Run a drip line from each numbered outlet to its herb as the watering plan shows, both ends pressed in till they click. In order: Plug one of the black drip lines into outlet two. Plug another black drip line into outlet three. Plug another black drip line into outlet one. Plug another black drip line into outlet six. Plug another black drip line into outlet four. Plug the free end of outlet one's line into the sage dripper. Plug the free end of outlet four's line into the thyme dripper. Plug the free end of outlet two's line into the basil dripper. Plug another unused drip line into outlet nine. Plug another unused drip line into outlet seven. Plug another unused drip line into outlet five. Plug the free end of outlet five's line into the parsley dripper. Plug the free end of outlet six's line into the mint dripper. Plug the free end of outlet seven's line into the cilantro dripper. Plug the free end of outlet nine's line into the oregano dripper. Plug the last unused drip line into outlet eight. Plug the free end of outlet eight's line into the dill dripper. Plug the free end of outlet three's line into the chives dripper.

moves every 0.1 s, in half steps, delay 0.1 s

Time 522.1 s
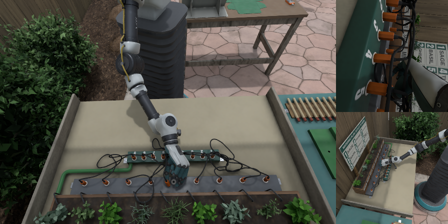C556 R498674289463552423583481447018t515523624i515568625m506544574r490541566l479540558e454625401

Rt499502501
hold
Rt500502500
hold
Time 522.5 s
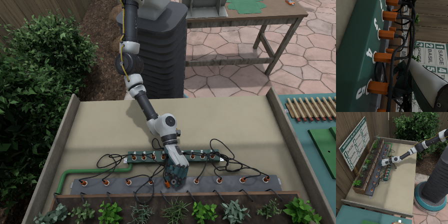C556 R497674289463552423583480447016t515525625i515568625m506544574r490540566l478539559e454624401

hold
hold
R499492504
R499490506
hold
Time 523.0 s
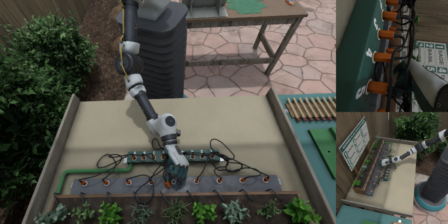C556 R497674289464552423583480447015t515526624i515568625m506544574r490540566l478539559e454624401

R501494504
hold
hold
hold
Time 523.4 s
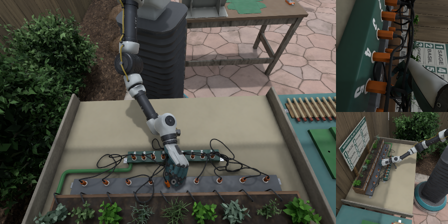C556 R497674289464552423583480447015t515526624i515568625m506544574r490540566l478539559e453624401

R499494504500504500500
R498494502500508500500
R496492499500510500500
R495492497500512500500
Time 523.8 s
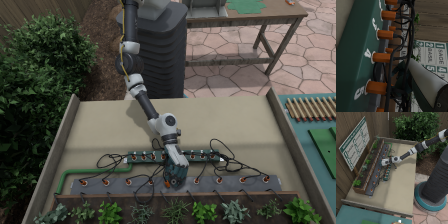C556 R497674289462552424581480445015t515526624i515568625m506544574r490540566l478539559e454625401

R495494495498516500500t501500500
R495494493498516500500
R495496495500514500500
R495494497500512500500
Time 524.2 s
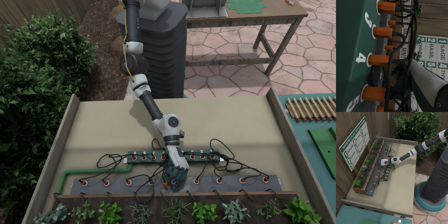C556 R496673288454552428575479438015t516526624i515568625m506544574r490540566l478539559e459625401

hold
Rt499499500
hold
hold
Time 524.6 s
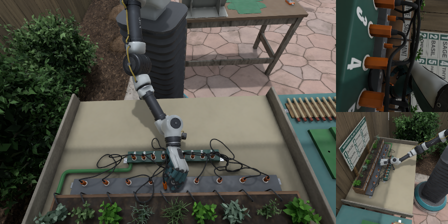C556 R495673287451552430572479434015t516526624i515568625m506544574r490540566l478539559e462625400

hold
hold
R500496502
hold
hold
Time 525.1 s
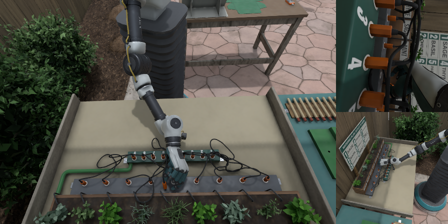C556 R495674287451552430572479434015t515525624i515568625m506544574r490540566l478539559e462625400

hold
R498494508
R496494511t499500499
R493494515
R492494517
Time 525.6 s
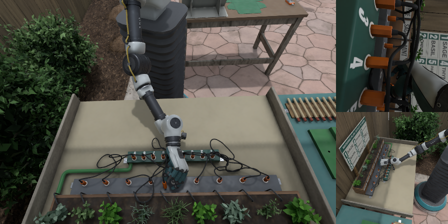C556 R495674287451552430572479434015t515525624i515568625m506544574r490540566l478539559e461625401

R492494519
R494494517
R495494513t500500501
hold
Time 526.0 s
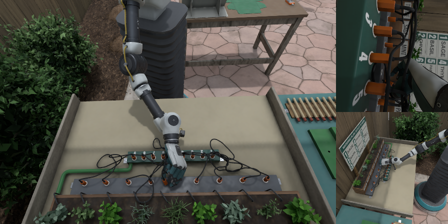C556 R493673290451552430572479434015t514526623i515568625m506544574r490540566l478539559e457627402

hold
hold
hold
hold
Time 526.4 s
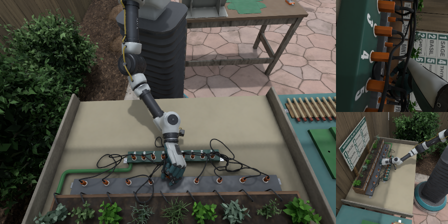C556 R493673291451552430572479434015t514526624i515568625m506544574r490540566l478539559e456627403

Rt501499500
hold
hold
R501494506502500498500
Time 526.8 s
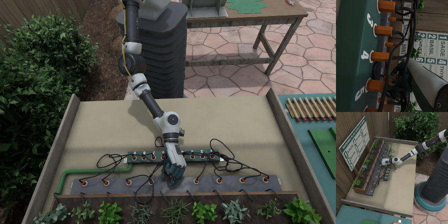C556 R493673291451552430572479434015t515526624i515568625m506544574r490540566l478539559e456627403

R502494509505498495500
R503494513508496490500
R505494515512496484500
R506494518512496482500
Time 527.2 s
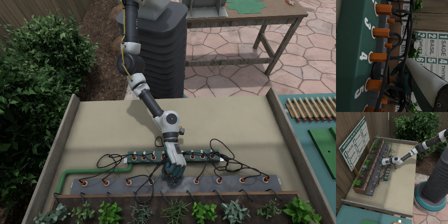C556 R493673292453556431572479434015t515526624i515568625m506544574r490540566l478539559e454627403

R506494518514496483500
R506496518514496484500
R505494513509496488500
hold
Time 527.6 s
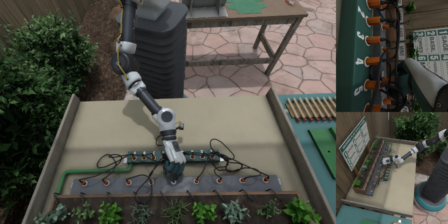C556 R495674295463567436571477434015t515526624i515568625m506544574r490540566l478539559e448625403

hold
hold
Rt500502500i500499500
Rt500505500i500496500
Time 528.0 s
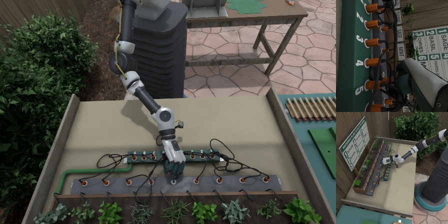C556 R495674296465569437571476434015t515526624i515568625m506544574r490540566l478539559e447625403

hold
Rt500504500i500496500
Rt500504500i500496500
Rt500504500i500496500
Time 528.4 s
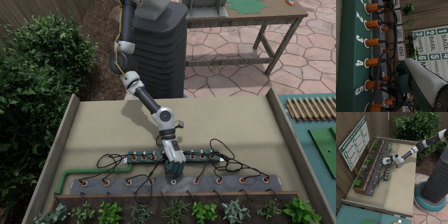C556 R495674296465569437571476434008t515531624i515564625m506544574r490540566l478539559e447625403

Rt500504500i501496500
Rt500504500i501496500
Ri501496500
Rt500501500i500499500
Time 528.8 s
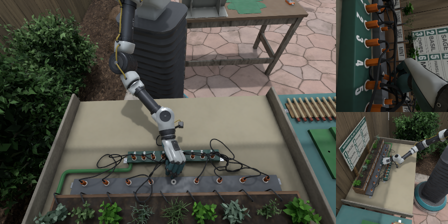C556 R495674296465569437571476434000t515536624i516560625m506544574r490540566l478539559e447625403

Rt500505498i500495498m500500498r500500498l501500499
Rt500499500i499500500m500500501r500499500l501500500
Rt500503499i500496499m500500499r500500499l500500499
Rt500502499m500500497r500500497l500500498
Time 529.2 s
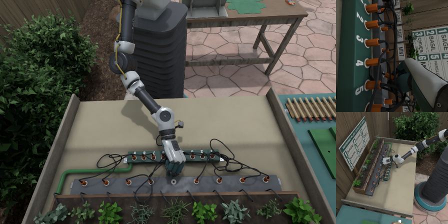C556 R495674296465569437571476434000t515540623i516556624m506544573r490540565l479539559e447625403

Rt500503499r500500497
Rm500500497r500500497l501500497
Rm500500497r500500497
Rm500500497l500501498
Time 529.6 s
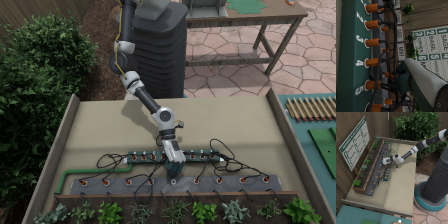C556 R495674296465569437571476434000t515541623i516554624m506544570r490540562l479539557e447625403

Rm500500497r500501498
R503492503502500500500l500501499
R505488503505500503500l500501499
R507484504505500503500r500501499
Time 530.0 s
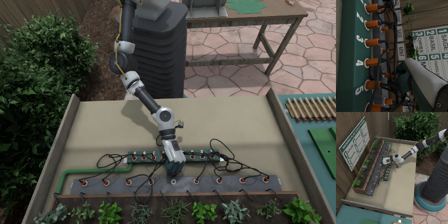C556 R495674296465569437571476434000t515541623i516554624m506544567r490541560l479540554e447625403

R505484503505500505500
R505484503503500505500
R505484503503500505500
R507484504505500503500
